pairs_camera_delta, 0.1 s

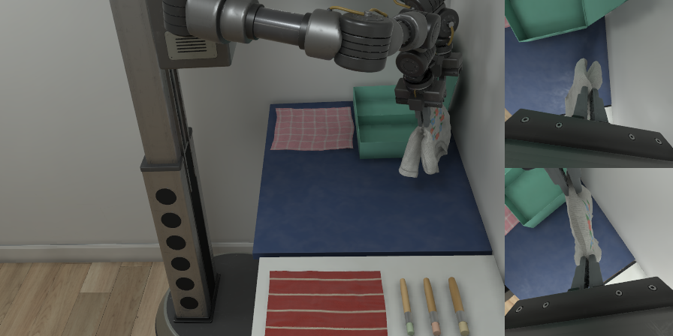R 430 -118 1535, 28 66 70, 86 15 -49, 4. L 491 -185 1621, 14 87 48, 86 14 -49, 6. Base. Camera 1093, -9 -81 -57

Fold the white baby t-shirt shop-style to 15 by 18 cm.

R: position x=+0 y=+0 z=+1 rotation rx=+0.0 ry=+0.2 rz=+0.2 grip=-4 | L: position x=+0 y=+0 z=+0 grip=-1 | base forward=+0 left=+0 turn_left=-4.8
